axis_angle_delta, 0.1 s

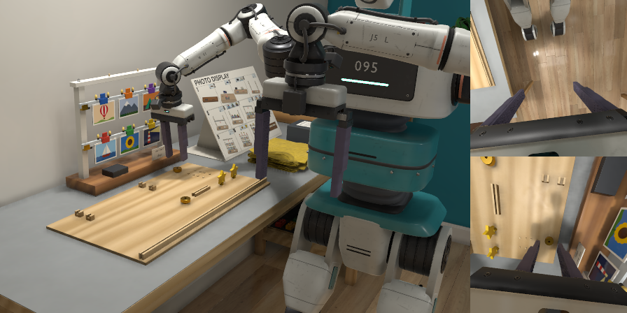R -7 -615 68, -15 0 -99, 1 -100 0, 46. L 440 -5 262, 0 0 -100, 0 100 0, 128. Base. Camera 1202 332 574, -81 -49 -31, -53 85 3

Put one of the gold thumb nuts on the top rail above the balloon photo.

right position: -0.1 0.1 -0.6; rotation: -0.76 -0.62 -0.16 0.1
left position: 0.0 0.0 0.0
base: 0.0 0.0 0.0
